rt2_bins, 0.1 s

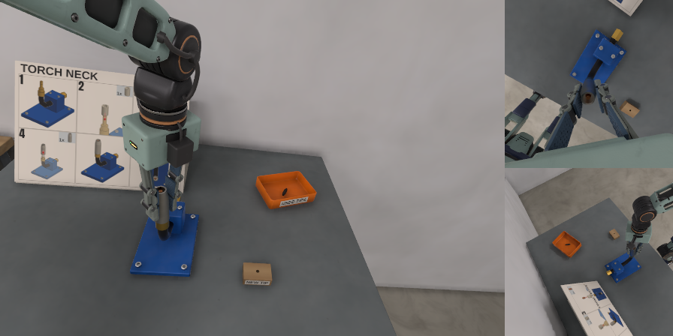R 566 -77 168, 5 7 -100, 78 -63 0, 25. Camera 195 -194 544, 81 -7 -59, 2 -99 15

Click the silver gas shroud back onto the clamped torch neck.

0 128 128 130 128 128 128 255
